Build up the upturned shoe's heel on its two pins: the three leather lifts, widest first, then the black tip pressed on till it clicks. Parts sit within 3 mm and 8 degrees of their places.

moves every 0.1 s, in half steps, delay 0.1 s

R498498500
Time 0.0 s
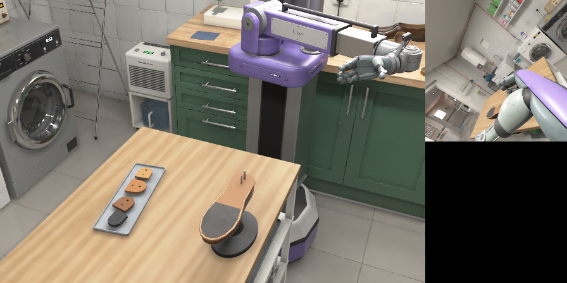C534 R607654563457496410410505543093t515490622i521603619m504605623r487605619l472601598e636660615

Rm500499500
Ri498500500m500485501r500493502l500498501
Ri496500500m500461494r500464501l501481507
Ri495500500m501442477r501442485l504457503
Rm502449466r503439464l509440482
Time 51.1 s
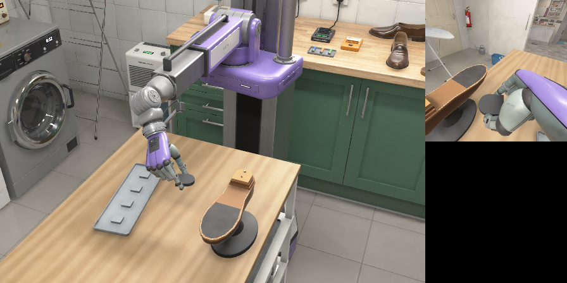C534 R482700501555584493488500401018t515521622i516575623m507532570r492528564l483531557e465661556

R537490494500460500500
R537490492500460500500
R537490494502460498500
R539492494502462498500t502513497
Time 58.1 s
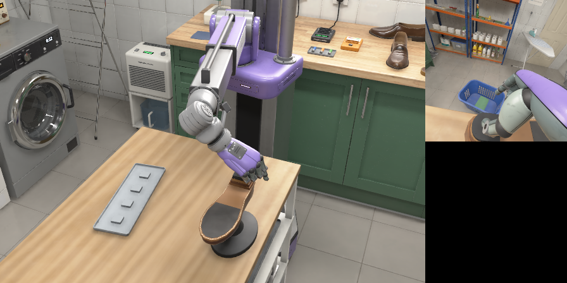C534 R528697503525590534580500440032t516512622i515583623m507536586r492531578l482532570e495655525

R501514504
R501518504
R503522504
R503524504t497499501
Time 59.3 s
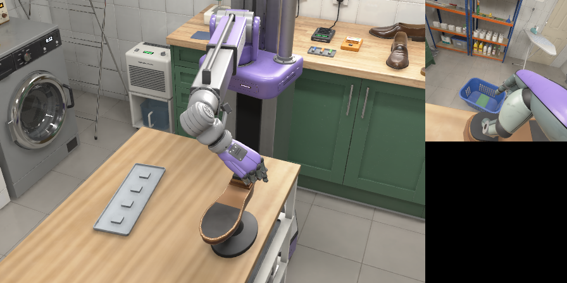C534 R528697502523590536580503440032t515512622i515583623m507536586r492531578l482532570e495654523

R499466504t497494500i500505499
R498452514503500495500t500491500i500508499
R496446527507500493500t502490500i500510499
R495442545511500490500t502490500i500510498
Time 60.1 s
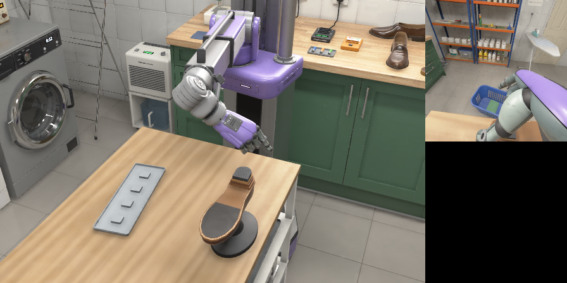C534 R527678519533582546580502440063t515491622i515602619m507536586r492531578l482532570e491642534

R495468568513500492500
R495480556511498492500
R495488543509498494500
R498496525
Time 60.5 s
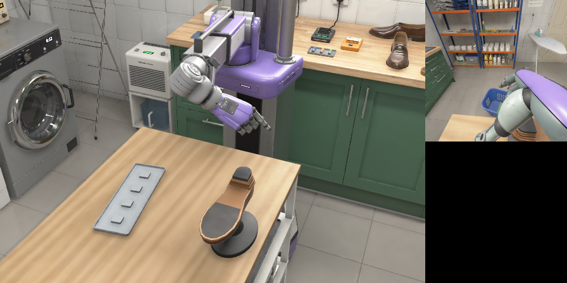C534 R526673531537577552581502441065t515490622i515603619m507536586r492531578l482532570e489640543

R500498510502500498500
hold
hold
hold
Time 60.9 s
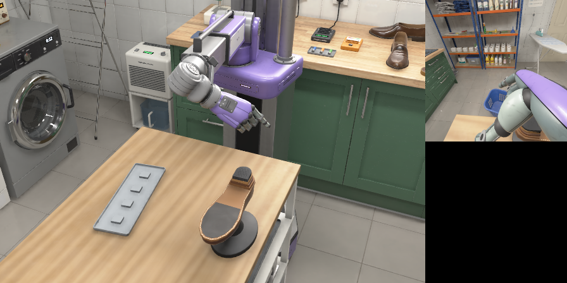C534 R526673532537576553581502441065t515490622i515603619m507536586r492531578l482532570e489641544

hold
hold
hold
hold
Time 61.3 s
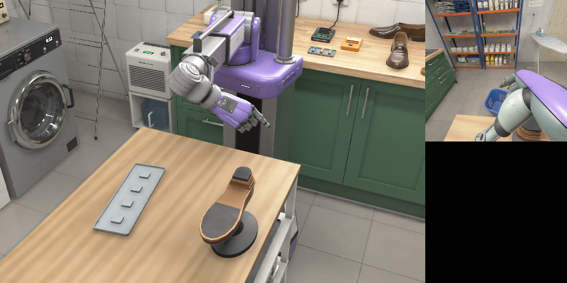C534 R526673532537576553581502441065t515490622i515603619m507536586r492531578l482532570e489641544

hold
hold
hold
hold
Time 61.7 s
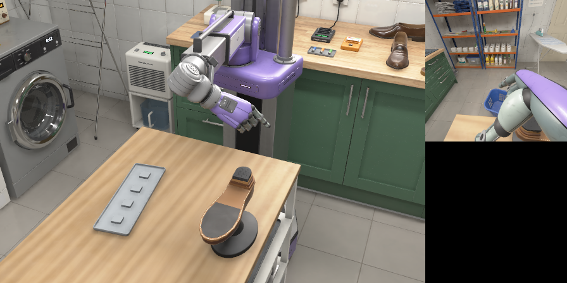C534 R526673532537576553581502441065t515490622i515603619m507536586r492531578l482532570e489641544

done
